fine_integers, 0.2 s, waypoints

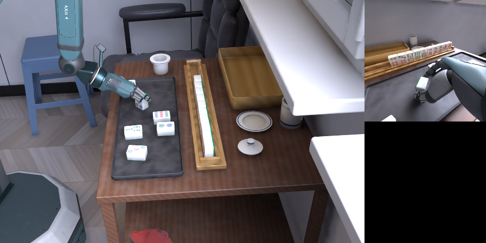R 560 124 49, 37 58 -73, 84 -54 0, 29, tips 15 16 124, 15 77 126, 7 44 68. Camera 930 -972 779, -17 79 -59, 98 19 -3
55986,12357,4868,-23051,-12598,-9189,2924,1476,1637,12450,1536,7731,12571,669,4391,6811

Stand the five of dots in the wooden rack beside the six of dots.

56001,12391,6964,-23229,-13491,-8112,3014,1489,1626,12446,1538,7880,12575,669,4430,7232
